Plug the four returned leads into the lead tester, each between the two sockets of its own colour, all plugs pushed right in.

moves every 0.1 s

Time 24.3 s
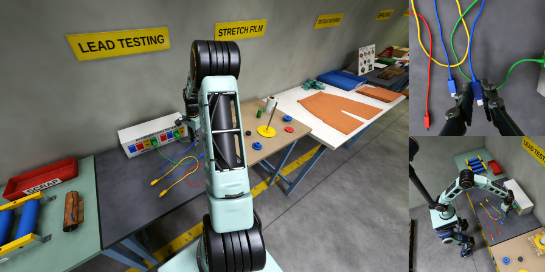C543 R484648400500600500420500560015e505527333

R463475486500481500500
R459487485499481500500
R454496484499481500500
R452501483500481500500
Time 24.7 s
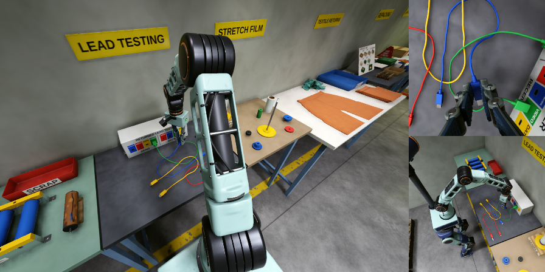C543 R466643394500600500406500535015e500524329

R452504481500482500500
R451504481500482501500
R451503482500481501500
R452503482500481500500
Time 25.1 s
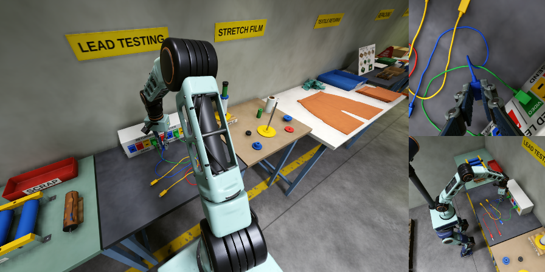C543 R444644386500600500400500508015e492525328

R452503483500481500500
R451503482500481500500e482511504
R451503482500481501500e481512505
R452504483500482501500
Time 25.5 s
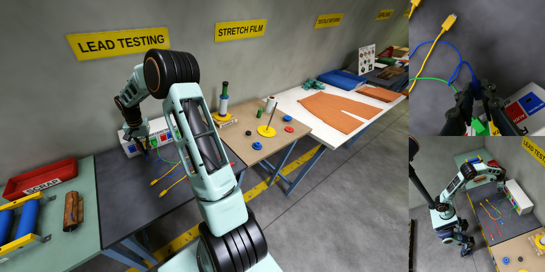C543 R423646378500600500402500479015e483530330

R456507488500482501500
R463511496500482500500
R472515507500483501500
R481517515500485501500
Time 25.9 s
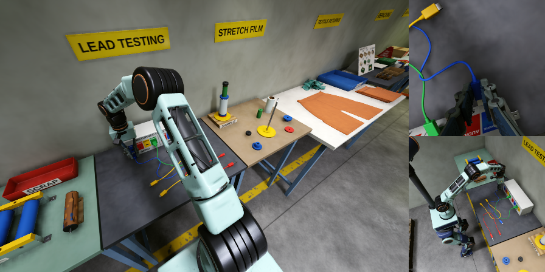C543 R409651378501600499411501455015e474539333

R489514516500490501500
R493508512
R496503507500499501500
R498500503
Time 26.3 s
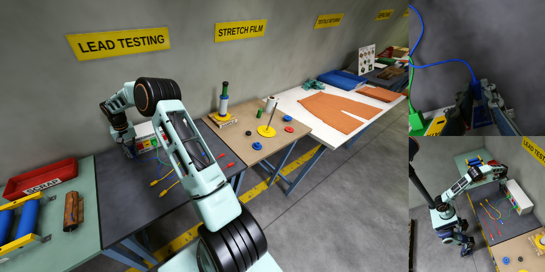C543 R406654382500600499414500449015e471547337

hold
hold
R500500500
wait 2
R499500503501499499500
R498499505501498498500
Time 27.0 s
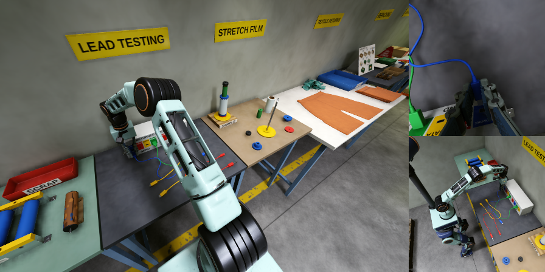C543 R406654383500600500414500448015e470547337

R497500505
R496500506
R496500508
R495500509
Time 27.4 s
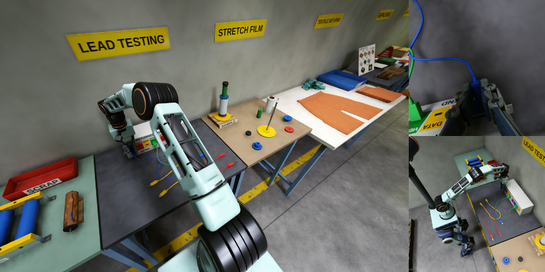C543 R404654385502600500415502447015e468550337

R494500511
R493500512
R492500514
R491500516
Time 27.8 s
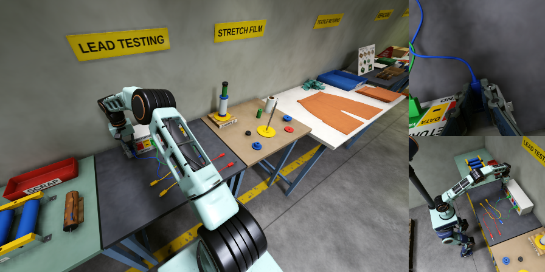C543 R402654388503600498415502447015e466555339

R492500514
R493501512
R497501505
R501501499
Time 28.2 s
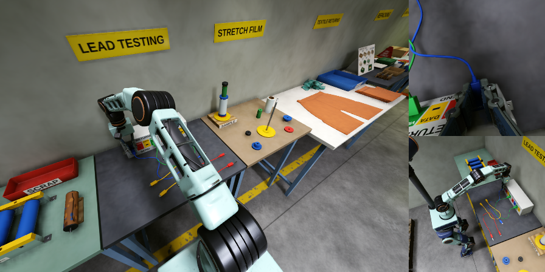C543 R402654388503600498415502447015e466555339

R502500497
hold
hold
R502500498500500500510
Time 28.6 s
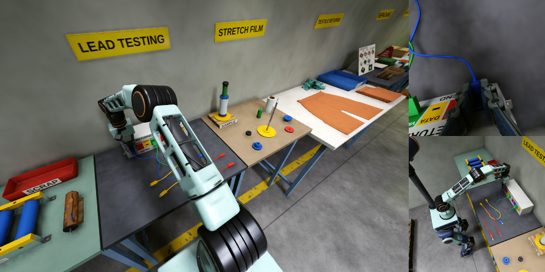C543 R403654387501600500415501447015e468552338

hold
hold
hold
hold
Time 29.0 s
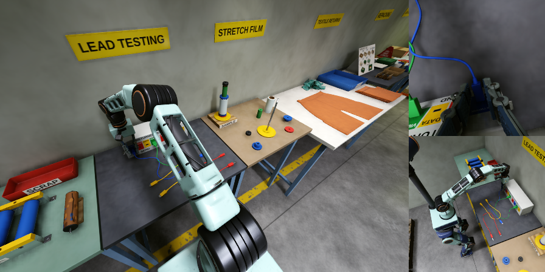C543 R403654387501600500415501447025e468551338

hold
R500493499
R503485497500501500500
R511475496500505500500
